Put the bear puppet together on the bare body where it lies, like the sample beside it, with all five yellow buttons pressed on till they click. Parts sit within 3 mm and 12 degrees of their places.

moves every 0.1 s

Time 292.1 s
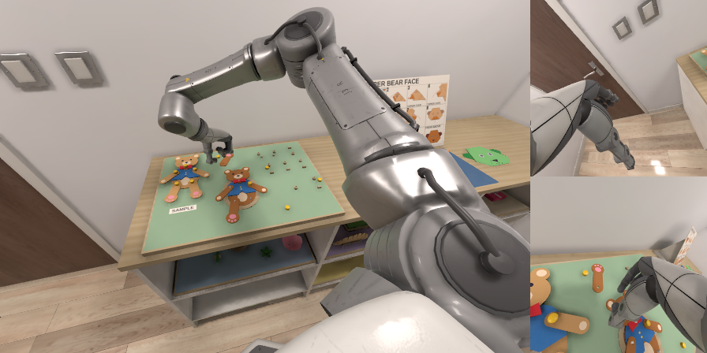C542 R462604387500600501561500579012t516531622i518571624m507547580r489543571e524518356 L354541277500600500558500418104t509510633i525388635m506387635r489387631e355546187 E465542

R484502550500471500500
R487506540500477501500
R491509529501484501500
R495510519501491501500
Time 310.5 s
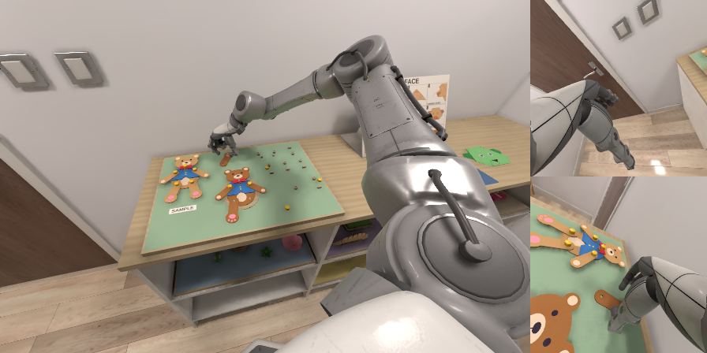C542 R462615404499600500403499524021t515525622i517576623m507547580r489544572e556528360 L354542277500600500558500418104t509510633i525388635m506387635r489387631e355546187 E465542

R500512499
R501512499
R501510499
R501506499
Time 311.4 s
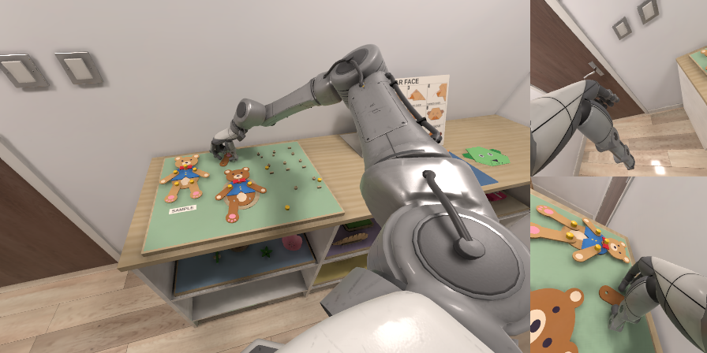C542 R462620404499600500403499524015t516528622i518573623m507547580r489544572e555532361 L354542277500600500558500418104t509510633i525388635m506387635r489387631e355546187 E465542

Rt501505500i501496501
Rt501505500i500496501
Rt501505500i500495500
Rt501505500i500494500
Rt500502499i500497499r500500499
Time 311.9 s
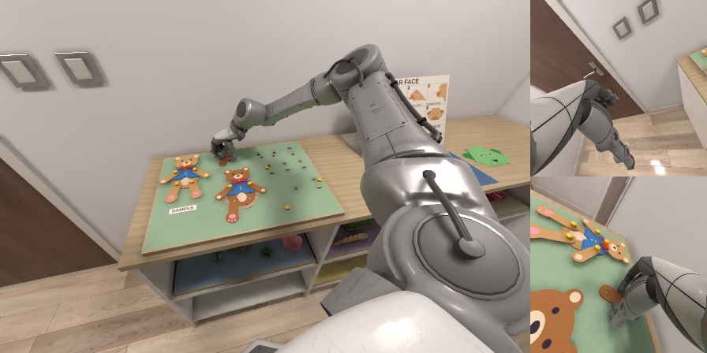C542 R462619404499600500403499524010t517532623i518570625m507546580r489544572e555532361 L354542277500600500558500418104t509510633i525388635m506387635r489387631e355546187 E465542

Rt500505498i501495497m500500497r500500497
Rt500505498
Ri501495498m500500496r500500497
Rt500505499m500500497r500500497
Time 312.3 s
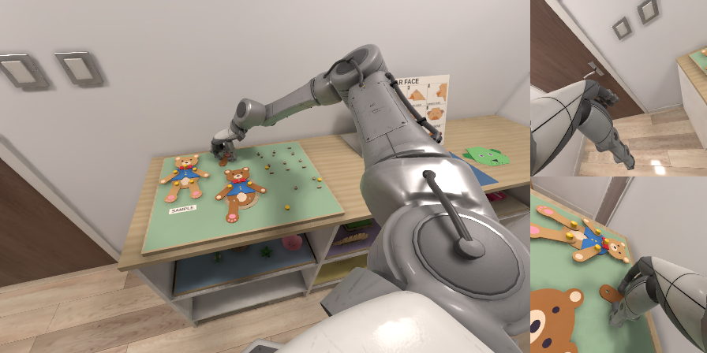C542 R462620404499600500403499524010t517532622i518571623m507547577r489544569e555532361 L354542277500600500558500418104t509510633i525388635m506387635r489387631e355546187 E465542

Rt500505499m500500497r500500497
Rt500505499m500500497r500500497
hold
R501498499t500505499m500500497r500501497
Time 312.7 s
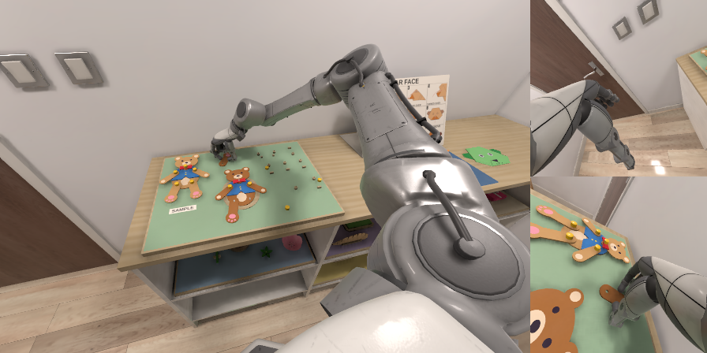C542 R462620404499600500403499524010t517533622i518571623m507547573r489544565e555532361 L354542277500600500558500418104t509510633i525388635m506387635r489387631e355546187 E465542

R501495499
R501489499
R501484499t500505498m500501498r500501499
R502479497500498500500
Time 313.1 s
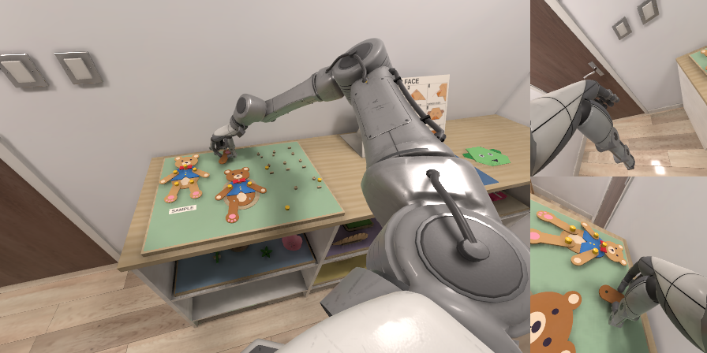C542 R463615403499600500403499524010t517532622i518570624m507547570r489545562e556530360 L354542276500600500558500418104t509510633i525388635m506387635r489387631e355546187 E465542

R503475493500495500500
R508474484500489500500
R516476472500481500500
R523483460499473499500
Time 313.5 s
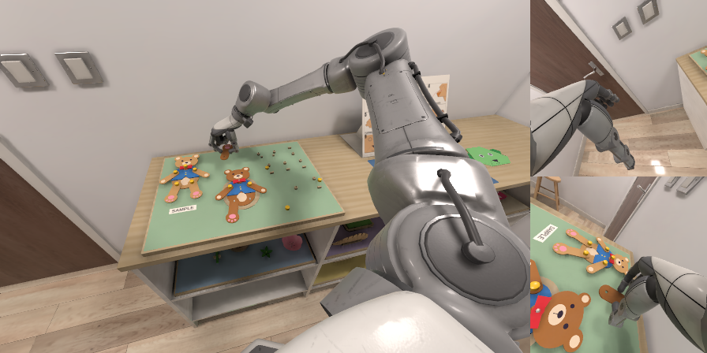C542 R467605395499600501400499504010t517532622i518571624m507548569r489546562e562525358 L354542276500600500558500418104t509510633i525388635m506387635r489387631e355546187 E465542

R528491450499465499500
R530497445499461499500e523505495
R531500444499458500500e517504496
R527500450498457499500
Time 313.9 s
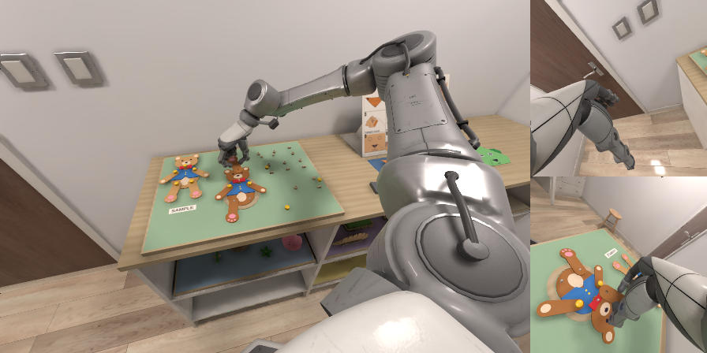C542 R479604373500600501413500450010t517532622i518571624m507548569r489546562e573526356 L354541277500600500558500418104t509510633i525388635m506387635r489387631e355546187 E465542

R522500460498457499500
R515500472499457499500
R510500481499456499500
R507500486499456499500
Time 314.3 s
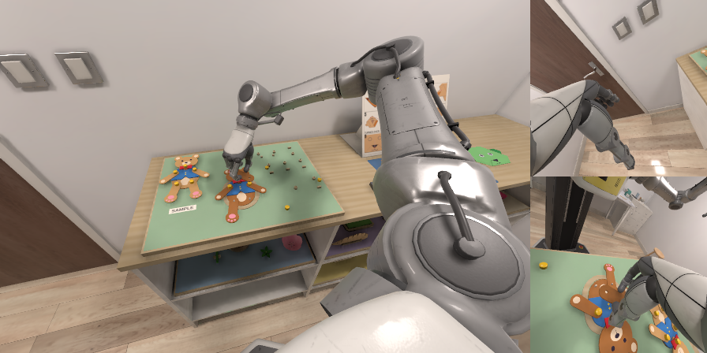C542 R485604363499600501459501409010t517532622i518571624m507548569r489546562e569528357 L354541277500600500558500418104t509510633i525388635m506387635r489387631e355546187 E465542

R506500488499456499500
R506500489499456499500e463501507
R505499489499456499500
R505499489500456499500
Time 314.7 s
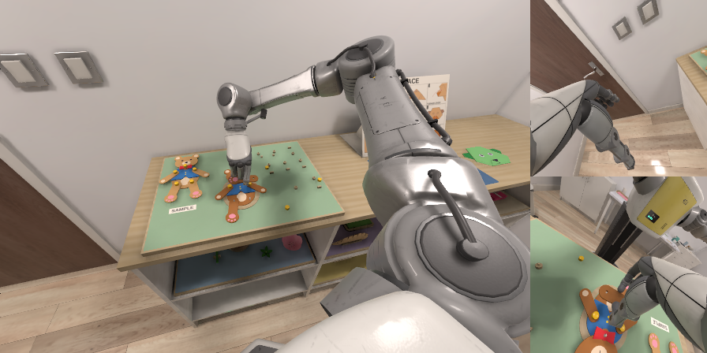C542 R487604358499600500520500402010t517532622i518571624m507548569r489546562e557528360 L354541277500600500558500418104t509510633i525388635m506387635r489387631e355545187 E465542

R506500489500457499500
R506500490500456499500
R506500490500456499500e474494500
R505499489500457499500e477490498
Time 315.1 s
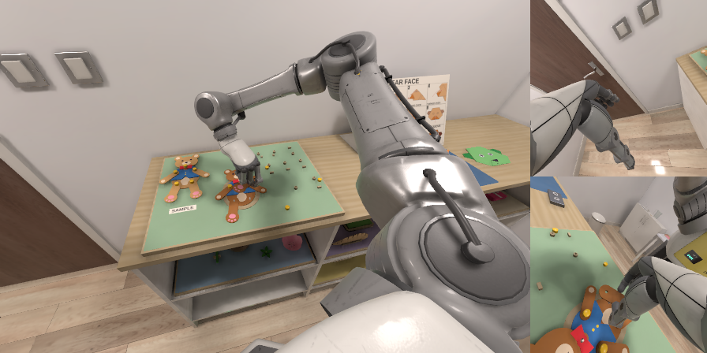C542 R490604354499600499574500432010t517532622i518571624m507548569r489546562e548527360 L354542277500600500558500418104t509510633i525388635m506387635r489387631e355546187 E465542

R505499489500457499500e481491498
R506500489500456499500e483490497
R506500490501456500500
R506500490501458500500
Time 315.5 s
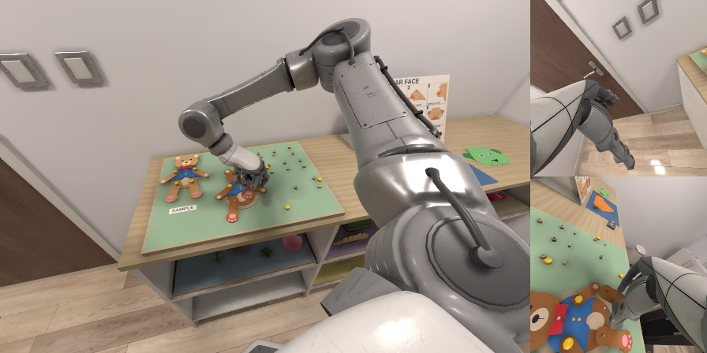C542 R492604350499600500599501489010t517532622i518571624m507548569r489546562e542521359 L354541277500600500558500418104t509510633i525388635m506387635r489387631e355546187 E465542

R506500490500460499500
R506504491500465499500
R505511491500471500500
R505516492500479500500
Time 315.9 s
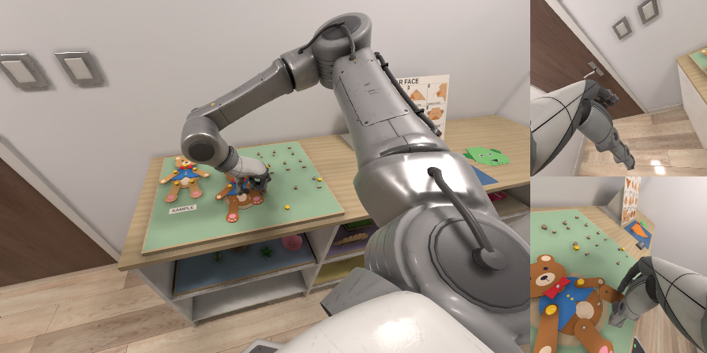C542 R494607347500600500593500536010t517532622i518571624m507548569r489546562e541519358 L354541277500600500558500418104t509510633i525388635m506387635r489387631e355546187 E465542

R504517494500487500500
R503512497500493500500
hold
hold
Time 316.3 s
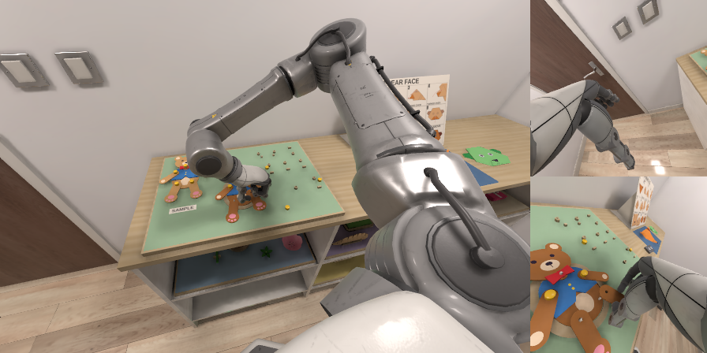C542 R494611346500600500590500544010t517532622i518571624m507548569r489546562e540522359 L354541277500600500558500418104t509510633i525388635m506387635r489387631e355546187 E465542

hold
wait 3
R502500500
hold
hold
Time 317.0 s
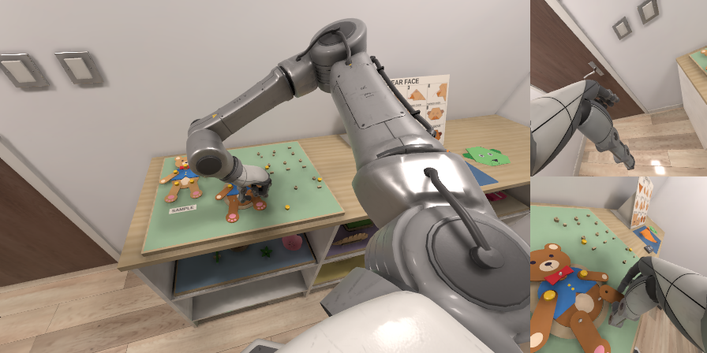C542 R495611346500600500590500544010t517532622i518571624m507548569r489546562e540522359 L354541277500600500558500418104t509510633i525388635m506387635r489387631e355546187 E465542

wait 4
R499503499501501500500
R498507498503502501500
R497509497503502501500
R498508497503502501500
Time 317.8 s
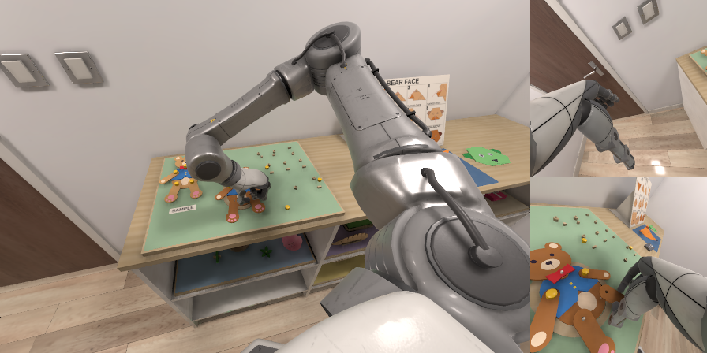C542 R493614345500600503591499542010t517532622i518571624m507548569r489546562e538523359 L354541277500600500558500418104t509510633i525388635m506387635r489387631e355546187 E465542

R499507498
R500507499
R501507500e497503501
R501506500e496502500
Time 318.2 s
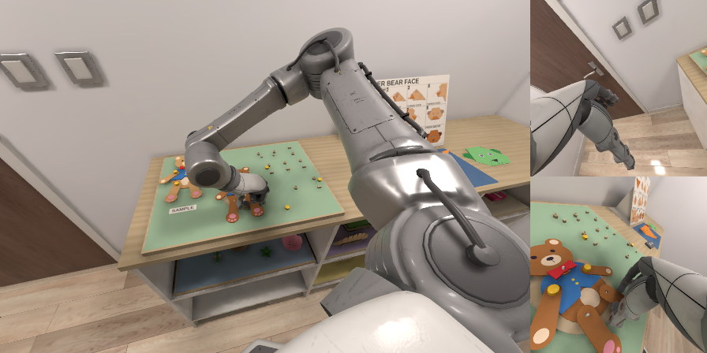C542 R493617345499600504591499541010t517532622i518571624m507548569r489546562e536525360 L354541277500600500558500418104t509510633i525388635m506387635r489387631e355546187 E465542

R501503500
R501501499
hold
hold
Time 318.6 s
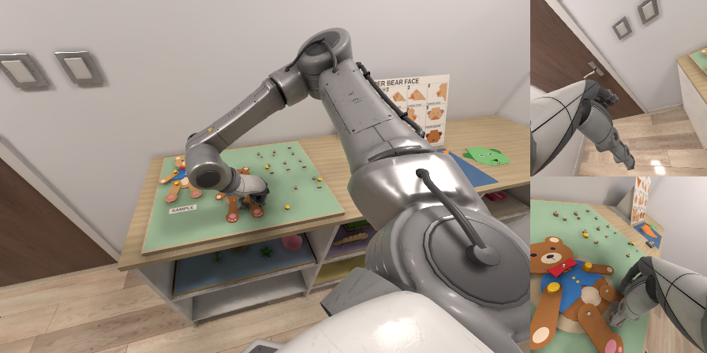C542 R493618345499600504591499541010t517532622i518571624m507548569r489546562e535525360 L354541277500600500558500418104t509510633i525388635m506387635r489387631e355545187 E465542

hold
Rt500503499i500498499
Rt500501500i500499500
Rt500499500i500501500
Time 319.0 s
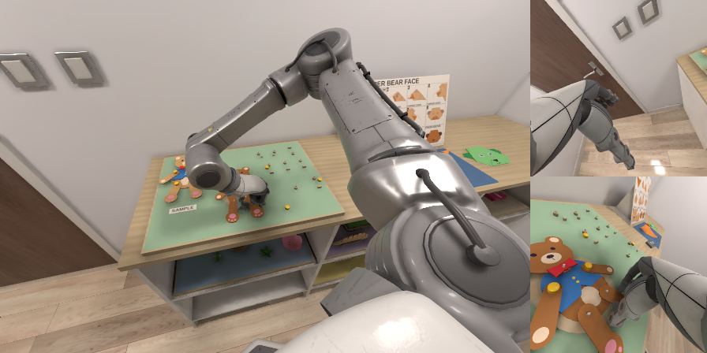C542 R493618345499600504591499541010t517533622i518571624m507548569r489546562e535525360 L354541277500600500558500418104t509510633i525388635m506387635r489387631e355545187 E465542

hold
Rt500498500i500502500
Rt499496500i499503500m500499505r500499504
Rm500500506r500499506
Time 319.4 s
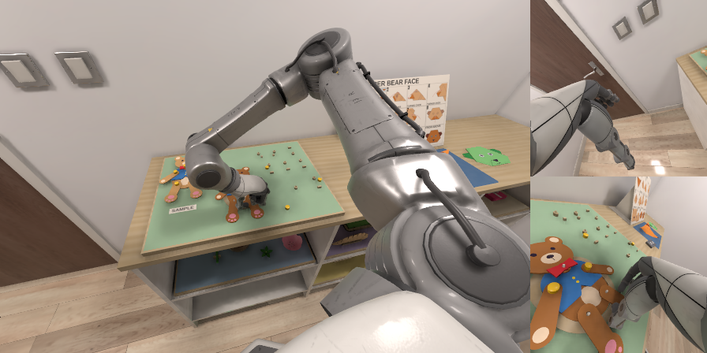C542 R493618345499600504591499541014t516529622i517573624m507547572r489545565e535525360 L354541277500600500558500418104t509510633i525388635m506387635r489387631e355545187 E465542

Ri500501500m500500507r500499506
Rm500500506r500499505
hold
hold
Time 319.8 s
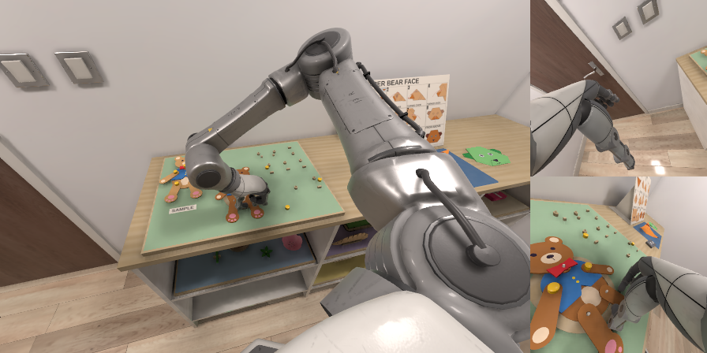C542 R493618345499600504591499541016t516528622i518574624m507547579r489544570e535525360 L354541277500600500558500418104t509510633i525388635m506387635r489387631e355545187 E465542

R501493500r500500501
R502485500m499500501
R503478499
R507475499t500502500i500498500
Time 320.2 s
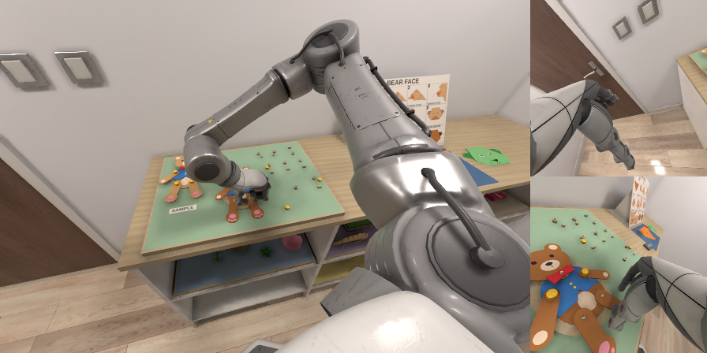C542 R494612345499600504591499541016t516528622i518574624m506547580r489544571e537522359 L354541277500600500558500418104t509510633i525388635m506387635r489387631e355545187 E465542

R517475498500499500500
R529477497499498500500t500505499i500495499m500500498r500500498
R541485496498497500500t500501500i500499500m501500500r500499500
R548494496497496499500t500503499i500497499m501500500r500500499
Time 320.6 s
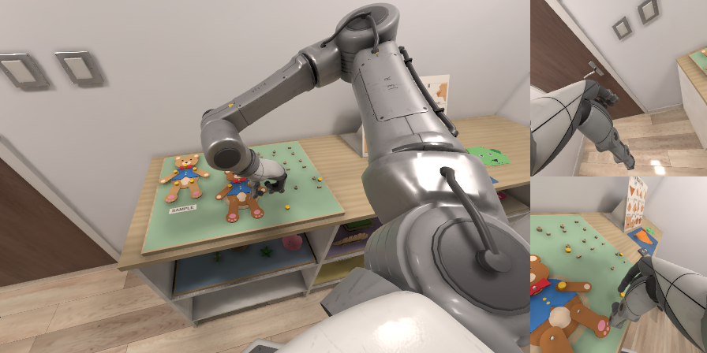C542 R506604344498600503590500544011t517531622i518571623m507547579r489543571e551516357 L354541277500600500558500418104t509510633i525388635m506387635r489387631e355545187 E465542

R545503496497497499500t500499500i500500501m500500501r500500501e541498494
R537507496498498499500
R524509497
R513510498i500500499
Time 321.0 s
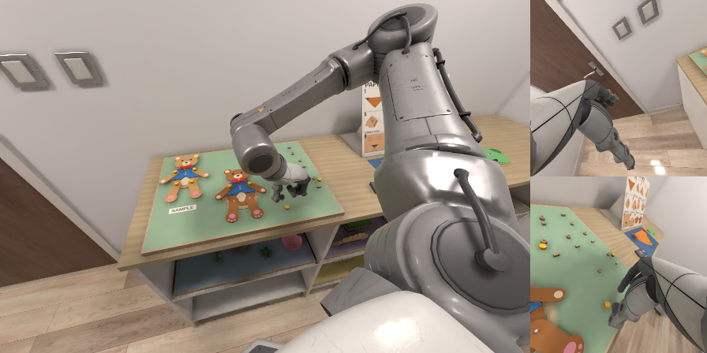C542 R519607343499600500588501547012t516531622i518571624m507547580r489543571e565516355 L354541277500600500558500418104t509510633i525388635m506387635r489387631e354546187 E465542

R505507499
R502502499
R501499499500499500500
R501499499
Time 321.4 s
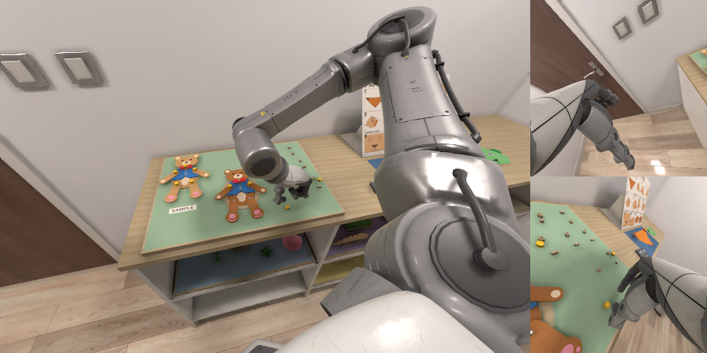C542 R520608342499600500588500548012t516531622i518571623m507547580r489543571e566517355 L354541277500600500558500418104t509510633i525388635m506387635r489387631e355546187 E465542

R501499499500500500500
hold
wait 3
R500505500t500503500i500497500
R500511500t500501500i500499500
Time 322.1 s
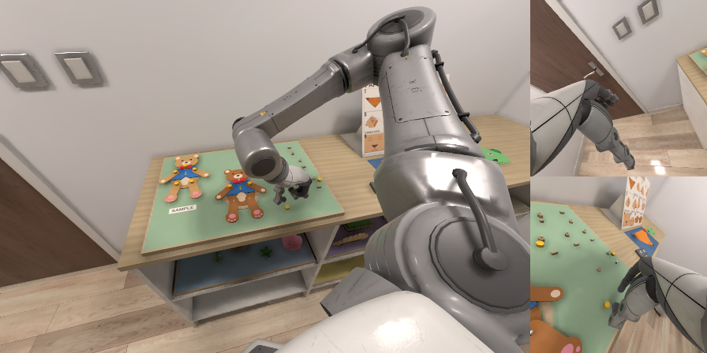C542 R520609342500600500588500547011t517531622i518570623m507547580r489543571e565518356 L354541277500600500558500418104t509510633i525388635m506387635r489387631e355546187 E465542

R500514500t500504499i500496499m500500497r500500497
R500513499500499500500t500502500i500498500m500501501r500501500
R501512499m500501501r500500501
R501511499500500500500t500503500i501497499m500500499r500500498
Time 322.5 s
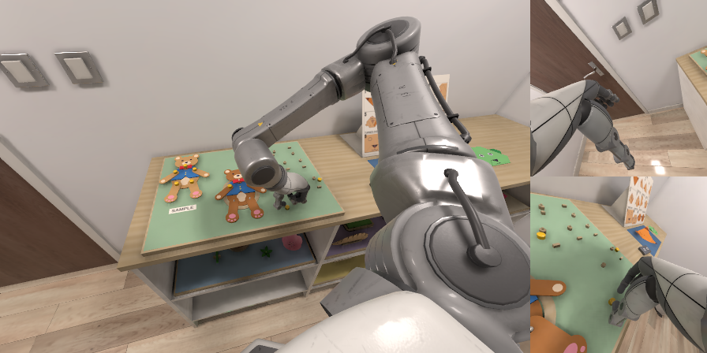C542 R520615342500600500588500548007t517534622i518568623m507547579r489544571e563521357 L354541277500600500558500418104t509510633i525388635m506387635r489387631e355546187 E465542

R501510500t500499500i500499500m500500501r500500501
R501509500t500499501r500500501
R501505500
hold
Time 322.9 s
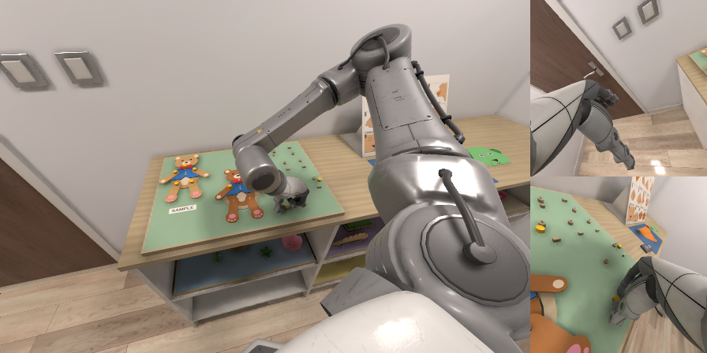C542 R520619342500600500588500548007t517534622i518567623m507547580r489544571e562524358 L354541277500600500558500418104t509510633i525388635m506387635r489387631e355546187 E465542

hold
Rt500504500i500497501
Rt501506500i500496501
Rt501506500i501495500
Rt501506500i501494500
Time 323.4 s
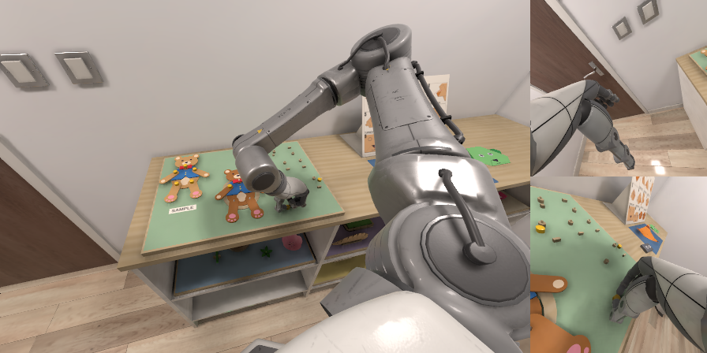C542 R520619343500600500588500548001t518538623i519564625m507547580r489544571e562524358 L354541277500600500558500418104t509510633i525388635m506387635r489387631e355546187 E465542

R501500499t500502499i500497499
Rt500504498i500495497m500500498r500500498
Rt501505498i501495497m500500496r500500497
Rt501506498i501495497r500500497
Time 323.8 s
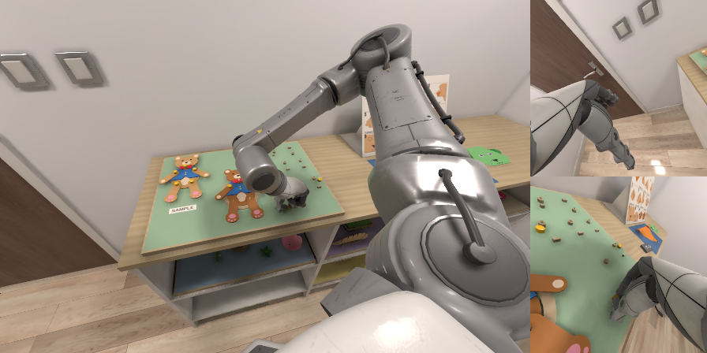C542 R520619342500600500588500548000t518539622i519563624m507547579r489544570e562524358 L354541277500600500558500418104t509510633i525388635m506387635r489387631e355546187 E465542

Ri501496499m500500497r500500497
Rm500500497r500500497
hold
R501499500m500500497r500501497
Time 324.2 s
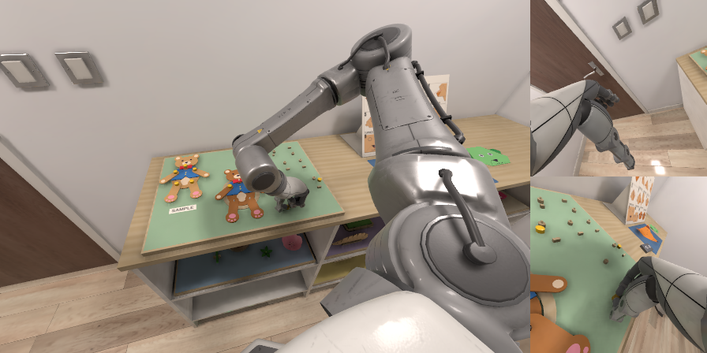C542 R520618342500600500588500548000t518540622i519562624m507547574r489544566e562524358 L354541277500600500558500418104t509510633i525388635m506387635r489387631e355546187 E465542

R501495500
R501491500m500501497r500501498
R500485499
R498480500500499500500
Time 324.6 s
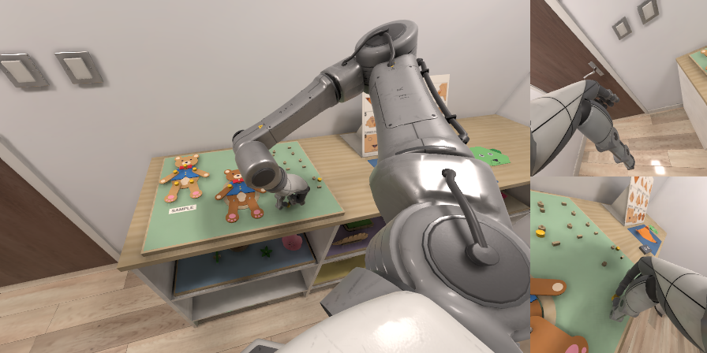C542 R520616342500600500588500548000t518540622i519562624m507548571r489545563e563522357 L354541277500600500558500418104t509510633i525388635m506387635r489387631e355546187 E465542

R494475501500498500500
R483476505500496500500e490484497
R470481508500492500500
R458488512500489500500
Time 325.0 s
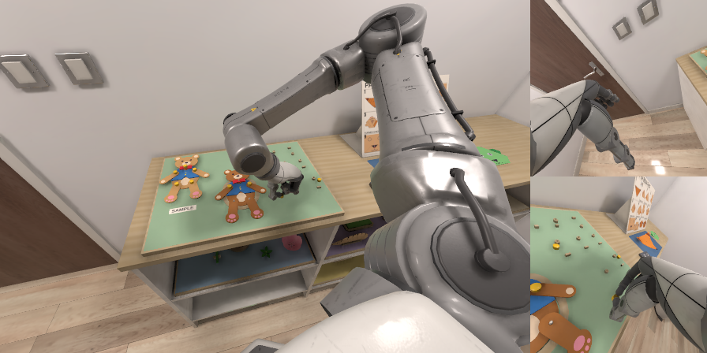C542 R513606345500600500585500553000t518540622i519562624m507548570r489545563e560516356 L354542277500600500558500418104t509510633i525388635m506387635r489387631e354546187 E465542

R451495513500487500500
R454503512500488500500
R463510510500490501500
R476514507501493501500
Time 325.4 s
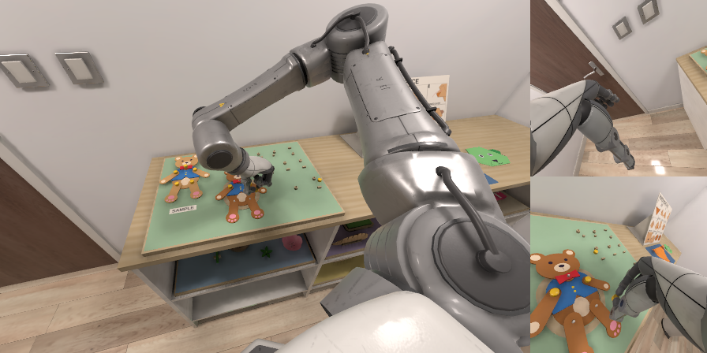C542 R494607350501600499575500567000t518540622i519562624m507548570r489545563e545517358 L354542277500600500558500418104t509510633i525388635m506387635r489387631e355546187 E465542

R488515504
R496511501
R500506500
hold
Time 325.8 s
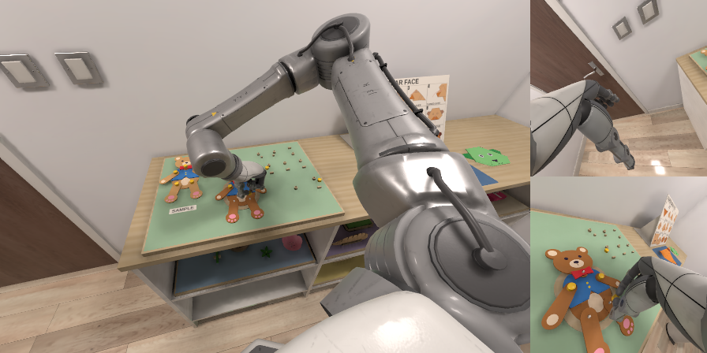C542 R491611351500600500573500569000t518540622i519562624m507548570r489545563e541520358 L354542277500600500558500418104t509510633i525388635m506387635r489387631e355546187 E465542

hold
hold
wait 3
R501503499
R501506499
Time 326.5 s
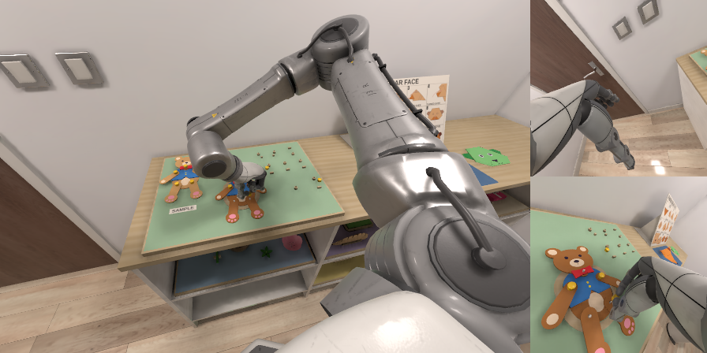C542 R491612351500600500573500569000t518540622i519562624m507548570r489545563e540520359 L354542277500600500558500418104t509510633i525388635m506387635r489387631e355546187 E465542

R501508499
R501507499
R501507499
R501506499
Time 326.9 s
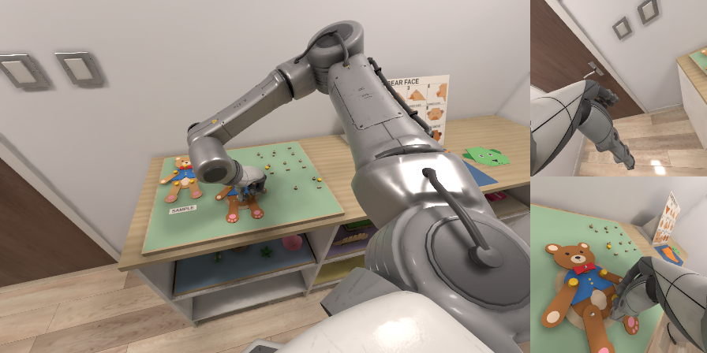C542 R491616350500600500573500569000t518540622i519562624m507548570r489545563e539522359 L354542277500600500558500418104t509510633i525388635m506387635r489387631e355546187 E465542

hold
R501501500
hold
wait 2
Rt500502499i500498499
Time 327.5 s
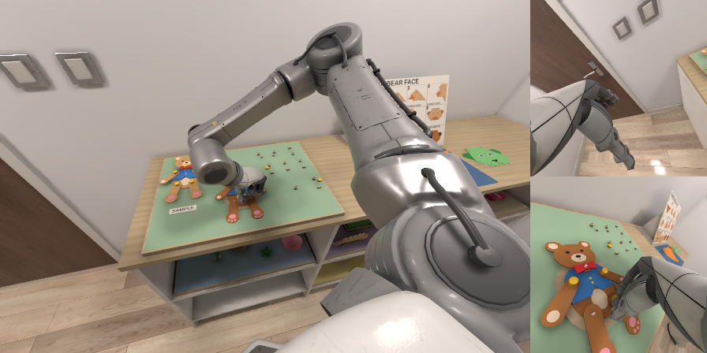C542 R491616350500600500573500569000t518540622i519562624m507548570r489545563e539523359 L354542277500600500558500418104t509510633i525388635m506387635r489387631e355546187 E465542

Rt500499500i500499500
Ri500501500
Rt500499500
Rt500499500i500502500
Rt500497500i500503500m500499502r500499502
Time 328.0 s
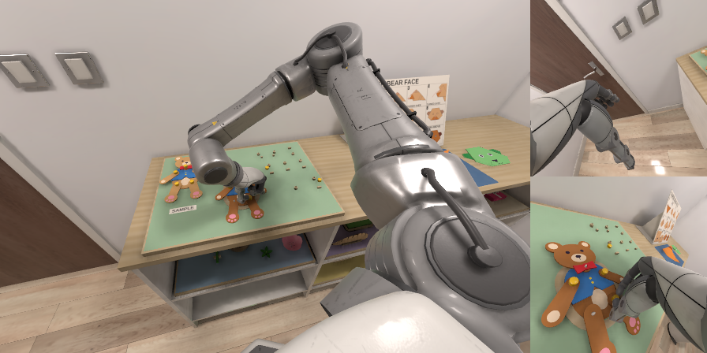C542 R491616351500600500573500569001t518539622i519564624m507548570r489545563e539523359 L354542277500600500558500418104t509510633i525388635m506387635r489387631e355546187 E465542

Rm500499506r500499505
Ri499501500m500500506r500499506
R501498499t500499500m500500506r500500505e499496499
R501495499m500500502r500500503
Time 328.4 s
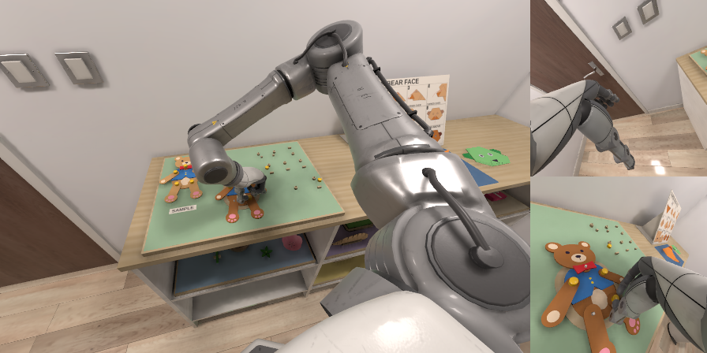C542 R491616350500600500573500569004t517536622i518566624m507547577r489544569e539522359 L354542277500600500558500418104t509510633i525388635m506387635r489387631e355546187 E465542

R502492499m500500502r500500502
R504492499m500500502
R504494500
R503497500500500501500
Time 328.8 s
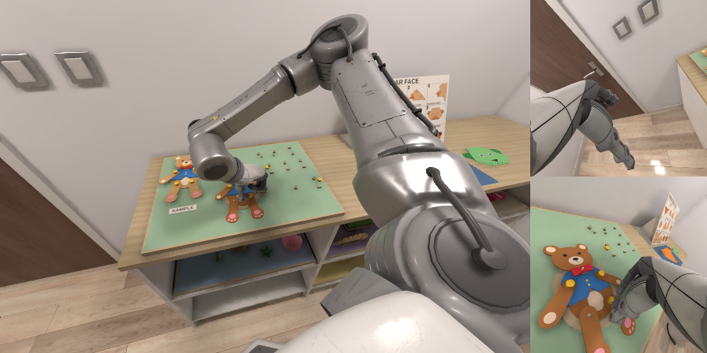C542 R491613350500600500573500569004t517536622i518566624m507547580r489544571e540520359 L354541277500600500558500418104t509510633i525388635m506387635r489387631e355546187 E465542

hold
hold
Rt501503500i501496500
Rt501505500i501494500
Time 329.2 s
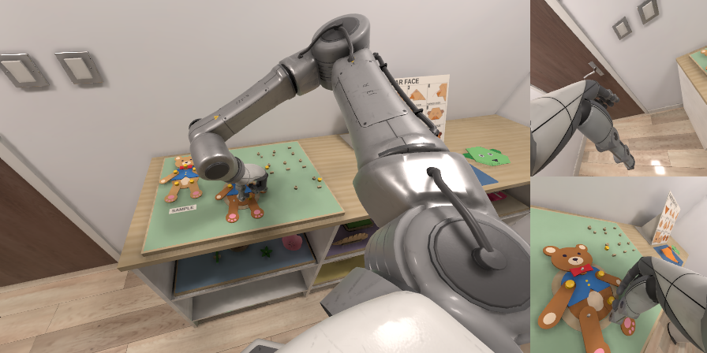C542 R491613350499600500573500569001t518538622i519564624m507547580r489544571e541520358 L354541277500600500558500418104t509510633i525388635m506387635r489387631e355546187 E465542

Rt501505500i501494499
Rt501505500i501494499
Rt501505500i501495500
Rt500501500i499500500
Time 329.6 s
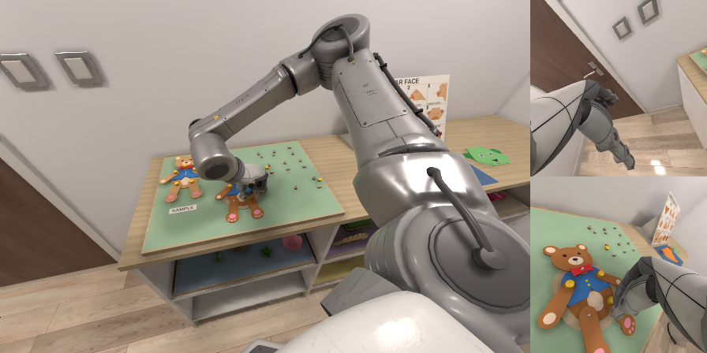C542 R491613350499600500573500569000t518543623i520557624m507547580r489544571e541520358 L354541277500600500558500418104t509510633i525388635m506387635r489387631e355546187 E465542

R501501500t500506498i500495497m500500499r500500499
R501504500t501513495i502488493m500500497r500500497
R501506500t502519492i504482490m500500496r500500497
R501505499t501513494i502487493m500500496r500500497
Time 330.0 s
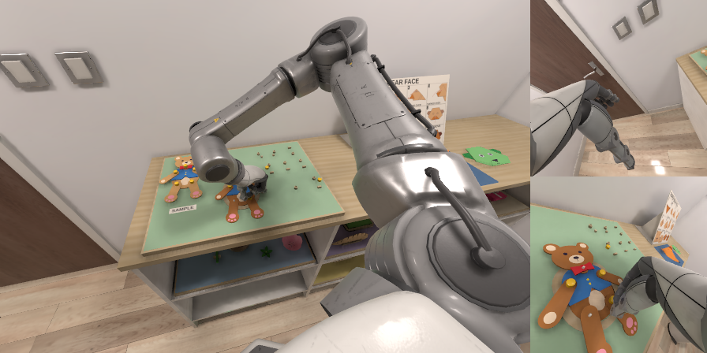C542 R491615350499600500573500569000t519546622i520556623m507547576r489544568e540521359 L354541277500600500558500418104t509510633i525388635m506387635r489387631e355546187 E465542

R501504499t501506497i501494497m500500497r500500497
R501504499t500501499i499499499m500500497r500500497
R501505500t500500499m500500497r500501497
R502506500t501505498i501496498m500501497
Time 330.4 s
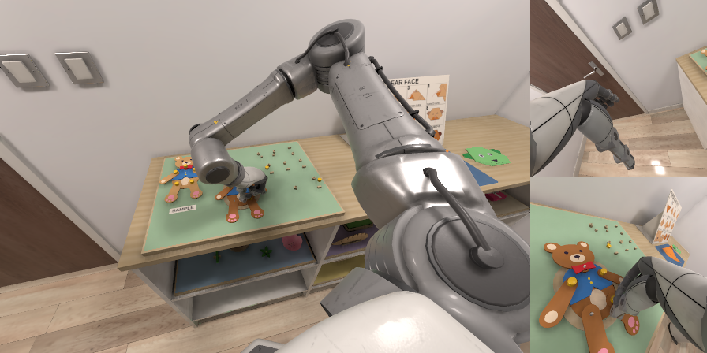C542 R491616351499600500573500569000t519544621i520556622m507547572r489544564e540522359 L354541277500600500558500418104t509510633i525388635m506387635r489387631e355546187 E465542

R502507500t502512496i502490495m500501499r500501499
R502508499t504519492i503484491m500501499r500501499
R502509500i502484491m500500498r500501498
R502511500m500500497r500501498
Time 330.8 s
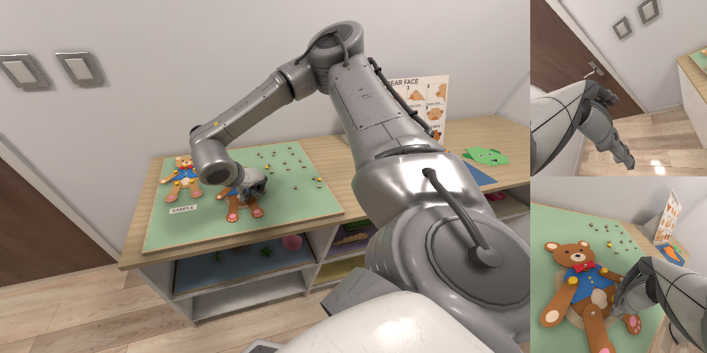C542 R491617351499600501573500569000t519545620i520555621m507548570r489546562e539523360 L354542277500600500558500418104t509510633i525388635m506387635r489387631e355546188 E465542

Rr500501498
R503510499t502518494r500501498
Rt499495503i499504504m499499512r500497510
Rt499499503i499500503
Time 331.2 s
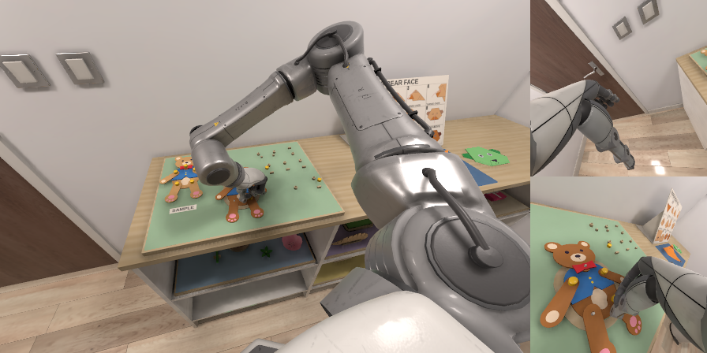C542 R491617351499600501573500569000t519544619i520555620m507546575r489544567e539523360 L354542277500600500558500418104t509510633i525388635m506387635r489387631e355546188 E465542

hold
R503507499t499499503
R503502499
R503494499t499493502i498513503
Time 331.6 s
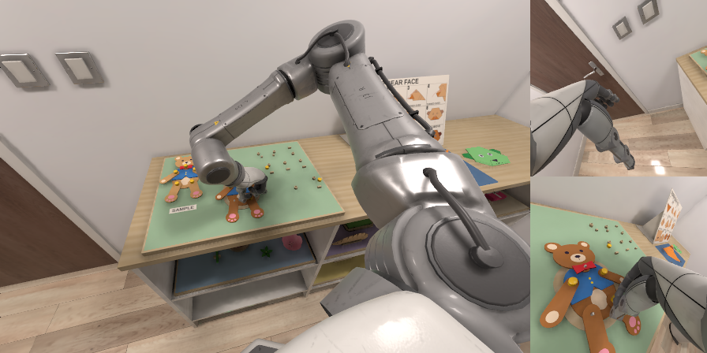C542 R491616351499600500573500569000t518542621i520555622m507547580r489543571e540522359 L354542277500600500558500418104t509510633i525388635m506387635r489387631e355546188 E465542

R502484499t498491501i497519503
R506476501t498490500i497519501
R513473504i499506500
R526478509i500499499
